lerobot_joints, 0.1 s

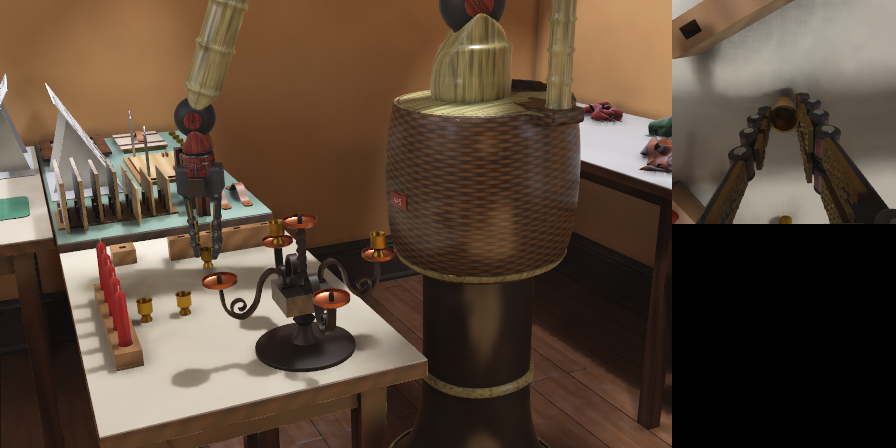R joints 23 38 42 78 0 21 -85, 545 -219 814, 0 0 -100, -89 46 0, 26. Torso joints 365. Base. Camera 958 1289 1378, -41 -86 -32, -90 44 -3
{"j1.pos": 23.1, "j2.pos": 38.4, "j3.pos": 42.3, "j4.pos": 78.3, "j5.pos": -0.5, "j6.pos": 20.7, "j7.pos": -85.2, "grip.pos": 19, "t1.pos": 364.8, "forward.pos": 0.0, "left.pos": 0.0, "turn_left.pos": 0.0}

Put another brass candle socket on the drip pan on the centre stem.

{"j1.pos": 20.6, "j2.pos": 33.2, "j3.pos": 42.6, "j4.pos": 82.4, "j5.pos": -0.6, "j6.pos": 21.6, "j7.pos": -82.7, "grip.pos": 1, "t1.pos": 364.9, "forward.pos": -0.1, "left.pos": 0.0, "turn_left.pos": 0.0}
